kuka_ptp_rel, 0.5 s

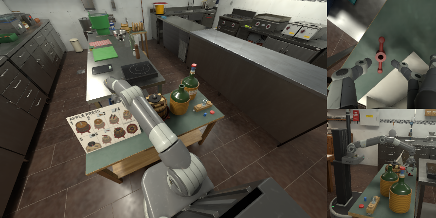R joints -14 66 0 47 -22 79 136, 784 177 76, 0 -1 -100, -81 -58 1, 54, tips 0 -40 176, 30 124 157, 0 37 178, -30 124 157. Torso joints 687. Base. Camera 11 124 834, 59 -29 -75, -43 -90 0

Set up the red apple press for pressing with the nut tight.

PTP_REL {A1 -0.04, A2 0.97, A3 0.02, A4 -0.49, A5 0.37, A6 -0.47, A7 0.40}
GRIP(54.6)
